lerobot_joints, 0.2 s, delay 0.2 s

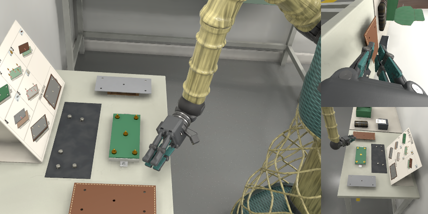R joints 125 -9 -3 125 -27 75 -71, 740 -83 75, 81 49 -32, 38 -2 92, 14. Torso joints 636. Base. Camera 1141 586 918, -40 -66 -63, -89 45 9
{"j1.pos": 124.7, "j2.pos": -9.3, "j3.pos": -2.5, "j4.pos": 124.8, "j5.pos": -27.0, "j6.pos": 74.8, "j7.pos": -70.6, "grip.pos": 13, "t1.pos": 635.8, "forward.pos": 0.0, "left.pos": 0.0, "turn_left.pos": 0.0}

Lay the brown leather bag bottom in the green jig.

{"j1.pos": 119.4, "j2.pos": -9.1, "j3.pos": -5.6, "j4.pos": 121.2, "j5.pos": -36.0, "j6.pos": 85.7, "j7.pos": -80.6, "grip.pos": 13, "t1.pos": 636.3, "forward.pos": 0.0, "left.pos": 0.0, "turn_left.pos": 0.0}
